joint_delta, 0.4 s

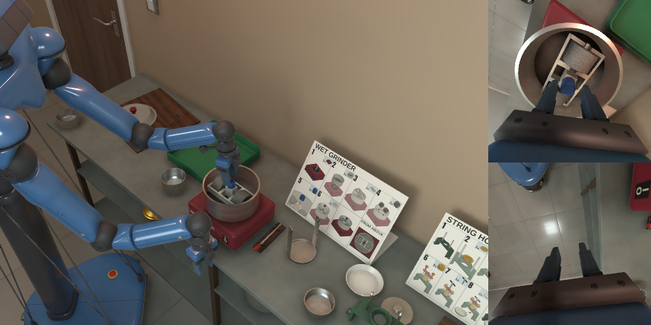R joints 6 24 88 0 -111 41, 568 -268 918, 0 0 -100, 73 68 0, 36. L joints -15 46 66 1 -108 -12, 666 51 1010, 6 -3 -100, 46 89 1, 44. Torso joints 712. Base. Camera 656 -1190 2278, 4 72 -69, 100 -5 0

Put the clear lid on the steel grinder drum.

R500500501500500500500 L552359773505458475512 B500500500
